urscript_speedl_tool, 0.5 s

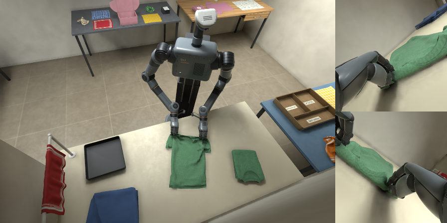R 111 1220 664, 0 89 -46, -1 -46 -89, 0, tips 16 46 121, 24 58 125, 6 56 124, -13 51 121. L 315 1217 632, -2 88 -47, 2 47 88, 0, tips 18 -49 119, 25 -60 125, 6 -58 124, -13 -53 121. Base. Camera 1252, 3 81 59, 100 -4 0

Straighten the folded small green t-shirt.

speedl(in_tool([0.004, -0.002, -0.002, 0.34, 0.01, 0.01]), a=5) # right
rq_move(195) # right
set_thumb([-0.010, -0.106, 0.040]) # right
set_index([0.006, 0.075, 0.021]) # right
set_middle([0.000, 0.051, 0.011]) # right
set_ring([-0.004, 0.040, 0.002]) # right
speedl(in_tool([-0.001, -0.001, -0.003, -0.35, -0.01, -0.01]), a=5) # left
rq_move(183) # left
set_thumb([-0.010, 0.104, 0.040]) # left
set_index([0.006, -0.071, 0.022]) # left
set_middle([0.000, -0.050, 0.012]) # left
set_ring([-0.003, -0.032, 0.000]) # left
set_base([0.000, 0.000, 0.000])
